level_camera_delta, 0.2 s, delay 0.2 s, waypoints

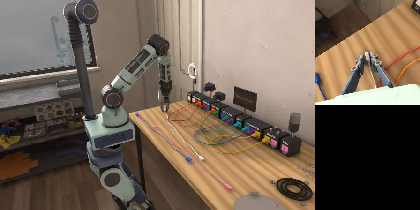R 13 660 1608, -6 86 50, 99 0 11, 23. Base. Camera 685, -2 36 93, 100 6 0

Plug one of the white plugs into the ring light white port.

R500502500500499500477 B500500500
